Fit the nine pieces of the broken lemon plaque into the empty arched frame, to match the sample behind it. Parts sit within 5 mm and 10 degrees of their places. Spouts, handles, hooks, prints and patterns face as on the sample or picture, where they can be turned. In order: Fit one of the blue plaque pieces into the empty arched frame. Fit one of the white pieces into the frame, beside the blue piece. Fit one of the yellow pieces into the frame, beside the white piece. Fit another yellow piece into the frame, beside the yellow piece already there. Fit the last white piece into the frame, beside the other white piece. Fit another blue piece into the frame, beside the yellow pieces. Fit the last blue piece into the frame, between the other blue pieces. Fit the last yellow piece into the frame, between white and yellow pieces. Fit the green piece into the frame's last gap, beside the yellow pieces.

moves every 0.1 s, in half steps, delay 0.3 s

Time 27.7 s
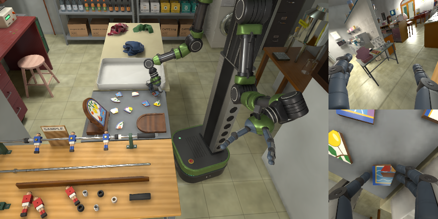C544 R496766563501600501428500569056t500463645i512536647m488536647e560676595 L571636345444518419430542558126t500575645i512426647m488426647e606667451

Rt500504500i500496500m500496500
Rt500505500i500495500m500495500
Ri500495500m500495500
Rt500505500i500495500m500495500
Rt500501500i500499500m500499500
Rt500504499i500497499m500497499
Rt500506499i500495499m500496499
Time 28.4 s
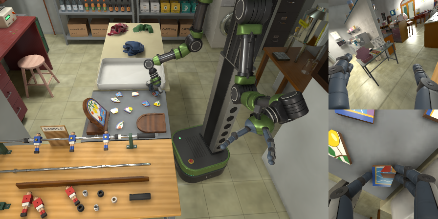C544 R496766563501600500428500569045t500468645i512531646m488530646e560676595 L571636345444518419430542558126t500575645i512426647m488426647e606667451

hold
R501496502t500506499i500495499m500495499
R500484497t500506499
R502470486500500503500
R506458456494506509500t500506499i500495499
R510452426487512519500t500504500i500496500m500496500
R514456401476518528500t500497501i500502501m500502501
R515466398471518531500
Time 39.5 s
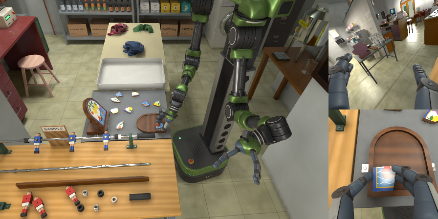C544 R505761478444583499486491599043t500470645i512527646m488532647e559704578 L571666345444518419430542558126t500575645i512426647m488426647e606697451

Rt500496500
hold
R501496504
R497484510
R491470519499500498500
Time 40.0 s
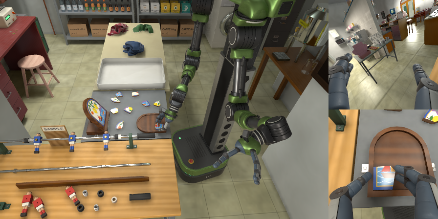C544 R505761478444583499486491599052t500465645i512534646m488534647e559704578 L571666345444518419430542558126t500575645i512426647m488426647e606697451

R474458546494496492500
R457456578489490485500
R443462603485484479500
R437470615482482478500
R432480618482480481500
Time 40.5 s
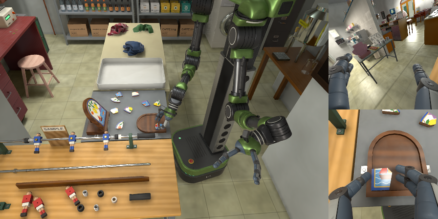C544 R502757482447584497485493599053t500464645i512534646m488534647e560705584 L571666345444518419430542558126t500575645i512426647m488426647e606697451

R432486621485480486500
R429492623489482491500
R428496626496482495500
R427500627503484498500
R427504627510484497500
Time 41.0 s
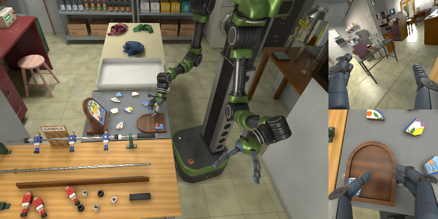C544 R489752505460590481472507596053t500464645i512534646m488534647e565706596 L571666345444518419430542558126t500575645i512426647m488426647e606697451

R427508627517486493500
R427512627522486486500
R425518626525486477500
R424522624528484467500
R427530617529484459500
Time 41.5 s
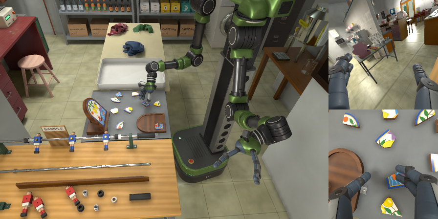C544 R473753531466592481461505592053t500464645i512534646m488534647e562706595 L571666345444518419430542558126t500575645i512426647m488426647e606697451

R431534609527484456500
R448534585522488462500
R466528559513492473500
R485518533507496485500
hold
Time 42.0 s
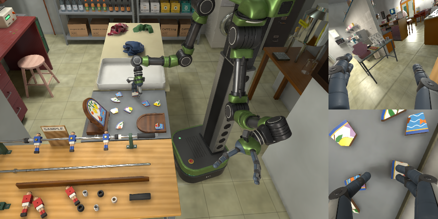C544 R459759555491599495451500587053t500464645i512534646m488534647e537702591 L571666345444518419430542558126t500575645i512426647m488426647e606697451

hold
hold
hold
hold
R498510501
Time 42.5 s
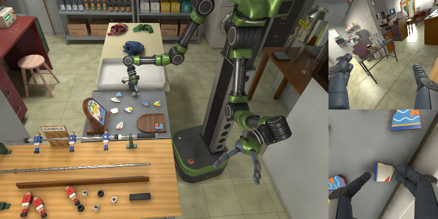C544 R456762561500600499449501586053t500464645i512534646m488534647e532700591 L571666345444518419430542558126t500575645i512426647m488426647e607697451

R498518501
R501522502
R501520502
hold
R501506502
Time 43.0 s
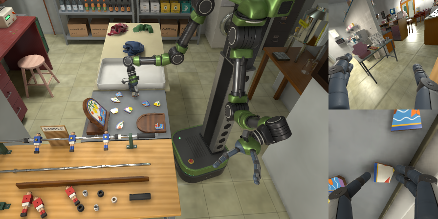C544 R455764560500600500449500586053t500464645i512534646m488534647e531700591 L571666345444518419430542558126t500575645i512426647m488426647e606697451

hold
hold
hold
Rt500505500i500496500m500495500
hold
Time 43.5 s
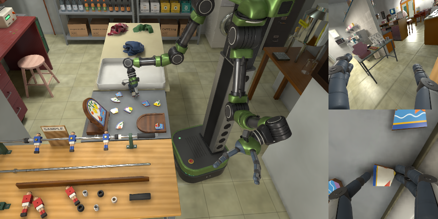C544 R455766560500600500449500586053t500464645i512534646m488534647e531700591 L571666345444518419430542558126t500575645i512426647m488426647e606697451

Ri500496500m500495500
Rt500504500i500496500m500495500
Rt500504500i500496500
Rt500500501i500501500m500499500
Rt500503499i500499500m500497499
Rt500506498i500496499m500495498
Rm500495499
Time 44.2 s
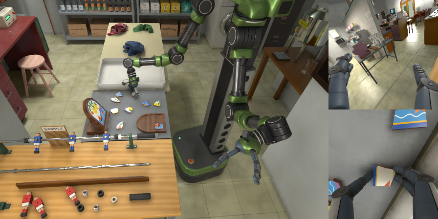C544 R456766560500600500449500586042t500470645i512529646m488529647e531700591 L571666345444518419430542558126t500575645i512426647m488426647e606697451

Rt500506499m500494499
R502490499
R505476494
R514462472497500507500
R529452442492502520500
R543454412483506535500
R553462395472508547500
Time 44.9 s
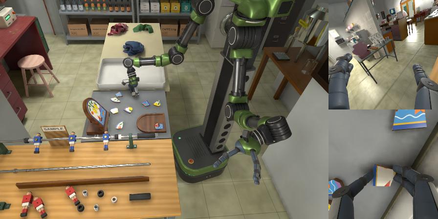C544 R456764560500600500449500586041t500471645i512529646m488529646e532700590 L571666345444518419430542558126t500575645i512426647m488426647e606697451

R557472387465510550500
R558478386456510549500
R556484383455508540500
R556488380455508530500
R556492376462506515500
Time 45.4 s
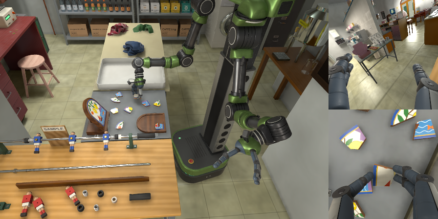C544 R464756540473595485453500588041t500471645i512529646m488529646e555706593 L571666345444518419430542558126t500575645i512426647m488426647e606697451

R556496373472506498500
R553498372484506482500
R551500372499506468500
R547500374515508459500
R545502378528508453500
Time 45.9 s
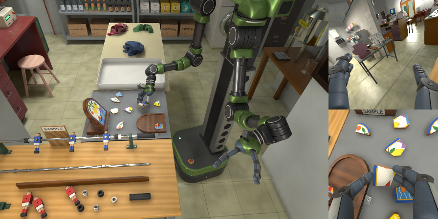C544 R475754514459584464457517589041t500471645i512529646m488529646e563706595 L571666345444518419430542558126t500575645i512426647m488426647e606697451

R543506385541510451500
R542510391549512452500
R536512407545510460500
R530514432534508473500
R521514460
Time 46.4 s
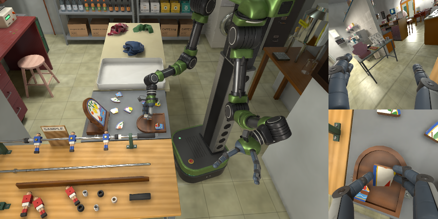C544 R485756489485597481468514594041t500471645i512529646m488529647e546702576 L571666345444518419430542558126t500575645i512426647m488426647e606697451

R510508483508502494500
R505504496
hold
hold
hold
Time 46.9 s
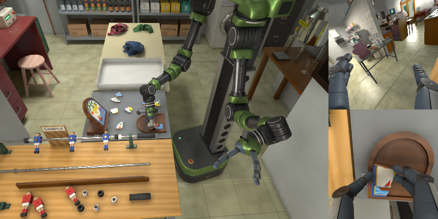C544 R490759477500600501473499596041t500471645i512529646m488529647e539696562 L571666345444518419430542558126t500575645i512426647m488426647e606697451

R498502501499502498500
R498504501
R498508501497502500500
R501512502
R501512502
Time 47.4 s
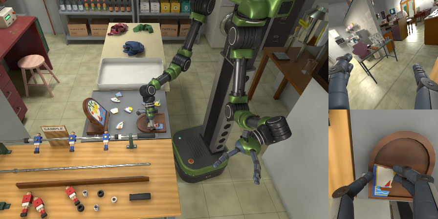C544 R490759477500600500473500596041t500471645i512529646m488529647e539696562 L571666345444518419430542558126t500575645i512426647m488426647e606697451

R501510502
R503504500
R504502499
hold
R506498501
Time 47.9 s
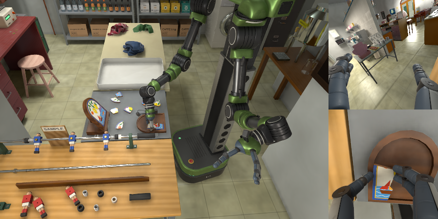C544 R490762477500600499474501597041t500471645i512529646m488529647e538696562 L571666345444518419430542558126t500575645i512426647m488426647e606697451

R504498502
hold
hold
Rt500504499i500497500m500495499
Rt500501500i500499500m500498500
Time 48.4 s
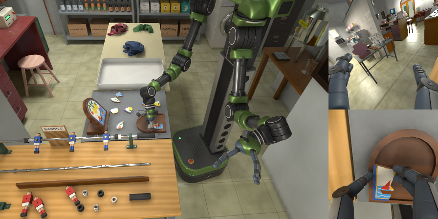C544 R491762477500600499474501597041t500471645i512529646m488529647e539696562 L571666345444518419430542558126t500575645i512426647m488426647e606697451

Rt500499500i500501500m500501500
Rt500498500i500502500m500502500
Rt500497500i500504500m500504500
Rt500496500i500505500m500505500
Rt500496500
Rt500497500
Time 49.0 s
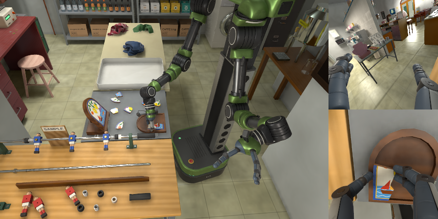C544 R491762477500600499474501597044t500469645i512530646m488530647e539696562 L571666345444518419430542558126t500575645i512426647m488426647e606697451

Rt500498500
hold
R500496503
R496484505
R487468509498500501500
R466456525488496514500
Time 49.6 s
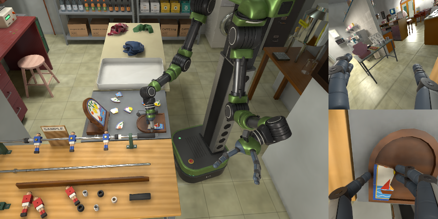C544 R491762477500600499474501597053t500464645i512534646m488535647e539696562 L571666345444518419430542558126t500575645i512426647m488426647e606697451

R443452541476492528500
R427460553463488541500
R417470560459486549500
R413480563458484550500
R406488565464484549500
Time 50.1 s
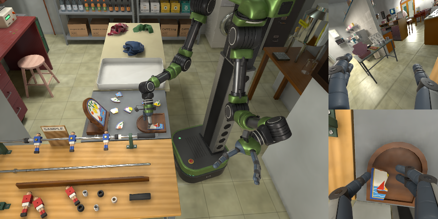C544 R482755481489599488470508595053t500464645i512534646m488535647e541699570 L571666345444518419430542558126t500575645i512426647m488426647e606697451

R399494566474484543500
R392500569488484538500
R386504570504484529500
R383506570518484522500
R384512569528486514500
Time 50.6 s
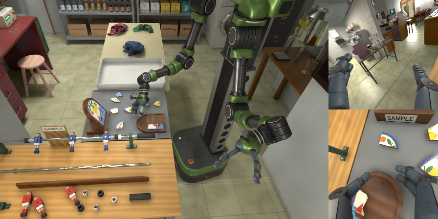C544 R462752494462585463455517588053t500464645i512534646m488535647e545703581 L571666345444518419430542558126t500575645i512426647m488426647e606697451

R384518569531486512500
R389528568527486513500
R398534564519486516500
R423536551511488515500
R450532536504492512500
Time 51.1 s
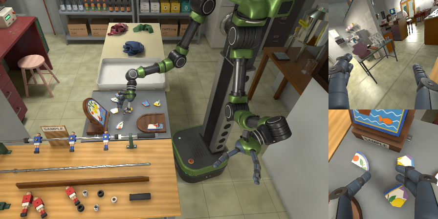C544 R437755507455585472444498583053t500464645i512534646m488535647e529697577 L571666345444518419430542558126t500575645i512426647m488426647e606697451

R475522520
hold
hold
hold
hold
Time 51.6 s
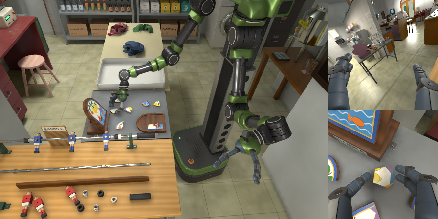C544 R426761514450582473440490579053t500464645i512534646m488535647e520693577 L571666345444518419430542558126t500575645i512426647m488426647e606697451

R501508502
R501518502
R501522502500498500500
R501520502
R500512503
hold
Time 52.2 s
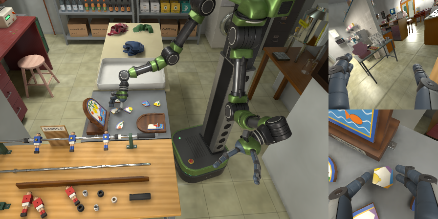C544 R426763514450582473440490579053t500464645i512534646m488535647e520692577 L571666345444518419430542558126t500575645i512426647m488426647e606697451

hold
Rt500499501
hold
hold
Rt500505500i500496500m500495500
hold
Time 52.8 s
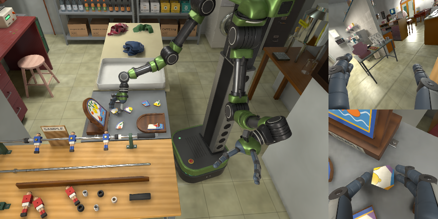C544 R426765514450582472439490579054t500464646i512534646m488535647e519691576 L571666345444518419430542558126t500575645i512426647m488426647e606697451

Rt500505500i500495501m500495500
Rt500505500i500496501m500496500
Rt500503500i500499500
Rt500504499i500498499m500496499
hold
Rt500505499i500497500m500495499
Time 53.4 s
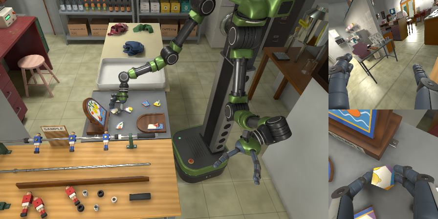C544 R426765514450582472439490579044t500469646i512529647m488530647e519691576 L571666345444518419430542558126t500575645i512426647m488426647e606697451

R506492501i500498500
R509478499
R519464496500486500500m500494499
R533454491501462502500
R545458487505440504500
R551466485509424506500
